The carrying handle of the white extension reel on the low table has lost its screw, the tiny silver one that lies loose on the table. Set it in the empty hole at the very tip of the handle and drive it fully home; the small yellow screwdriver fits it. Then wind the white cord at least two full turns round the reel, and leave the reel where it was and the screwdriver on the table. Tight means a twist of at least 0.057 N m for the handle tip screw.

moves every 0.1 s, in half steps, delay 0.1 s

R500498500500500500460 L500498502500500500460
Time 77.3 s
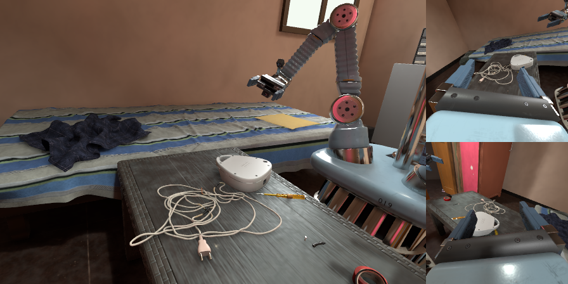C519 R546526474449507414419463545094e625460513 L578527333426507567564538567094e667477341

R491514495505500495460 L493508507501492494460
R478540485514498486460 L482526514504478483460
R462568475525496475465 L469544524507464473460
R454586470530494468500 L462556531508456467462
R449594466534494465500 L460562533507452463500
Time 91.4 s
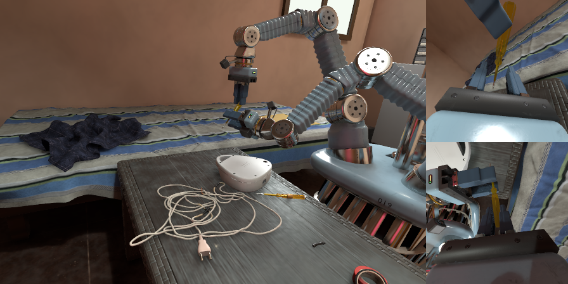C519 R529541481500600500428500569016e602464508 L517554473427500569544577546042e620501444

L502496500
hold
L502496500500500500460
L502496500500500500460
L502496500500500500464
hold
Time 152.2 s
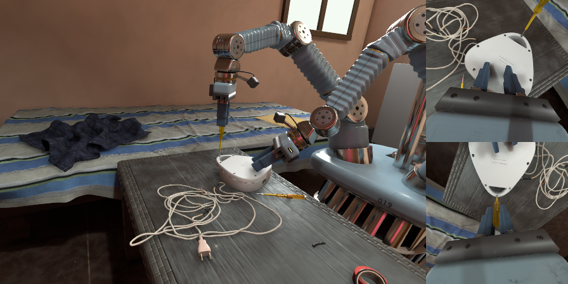C519 R511552440500600500451500413016e573481490 L537577421426566513517500599033e631476425

R502506500500628500500
R502506500500630500500
R502504500500622500500
R502500500500584500500
R502496500500532500500
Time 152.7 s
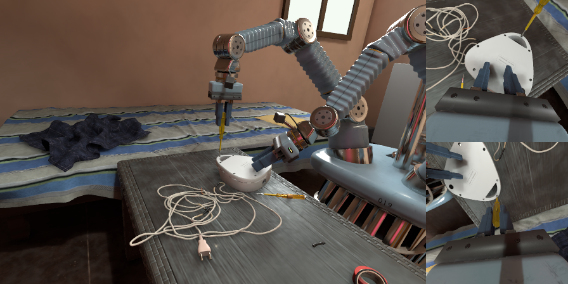C519 R511552441500600500400500494016e576478486 L537577421426566513517500599033e631476425

R502494500500466500500
R502494502500414500500e490510515
R500496502500384500500
R502498500500376500500
R502496498500376500500
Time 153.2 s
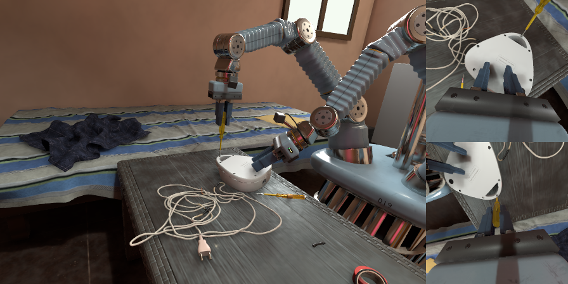C519 R511552441500600500414500448016e574480489 L537577421426566513517500599033e631476424

R502496500502376500500
R500496500500374500500
R500498500500376500500e484516518
R502496500500376500500
R502498500500374502500
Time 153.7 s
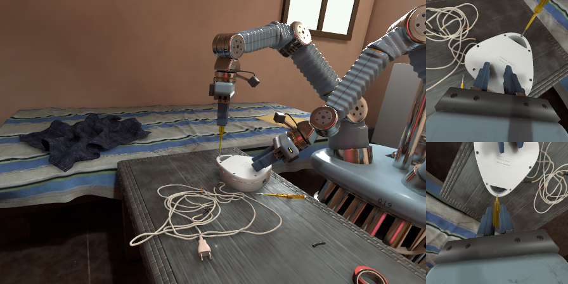C519 R511551441500600500500500400016e572482493 L537577421426566513517500599033e631476425

R502496500500376502500
R502496500500374500500
R502496500502374500500e483520512
R500498498502374500500
R500500500500376500500
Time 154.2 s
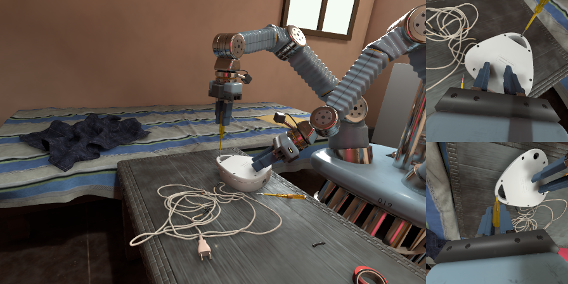C519 R512551441500600500586500448016e569486496 L537577421426566513517500599033e631476425

R502500500500384500500
R502502500500420500500
R502506498
hold
hold
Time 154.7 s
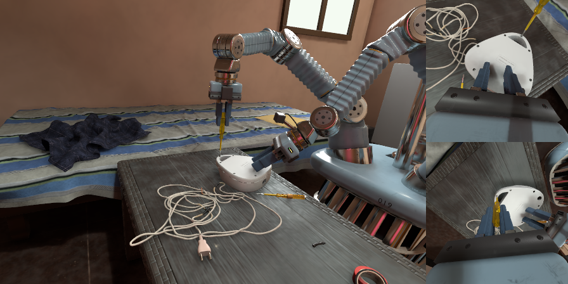C519 R512552441500600500599500512016e567488497 L537577421426566513517500599033e631476425

hold
hold
R502506500498544500500
R502506500498586500500e505492495
R502506500500616500500
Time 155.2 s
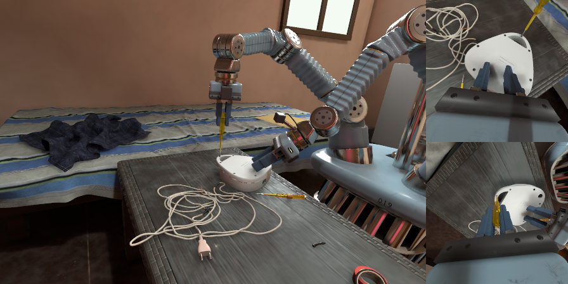C519 R512552441500600500598500479016e568487497 L537577421426566513517500599033e631476425

R500506500500620500500
R500506500500620500500
R500506500500620500500e507492489
R502506500500622500500
R502506500500620500500
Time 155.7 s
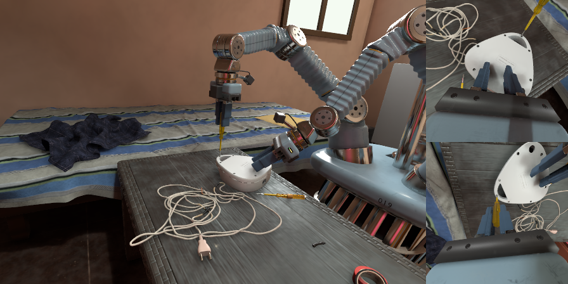C519 R512552441500600500547500412016e571484494 L537577421426566513517500599033e631476425

R502506500500620500500
R500506500500620500500
R500506500500620500500
R500508500500620500500e504494487
R502508500500622500500e505494489
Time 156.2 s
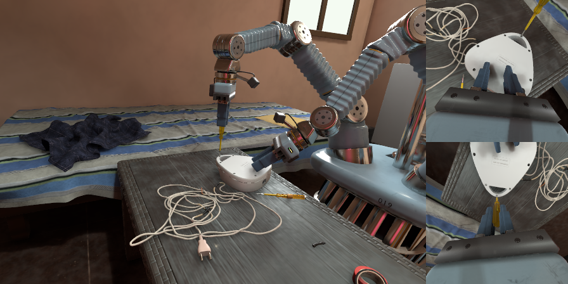C519 R511552440500600500447500415016e573481490 L537577421426566513517500599033e631476425

R502508502500618500500
R502506500500602500500
R502506500500582498500
R502508500500564500500
R502508500500552500500
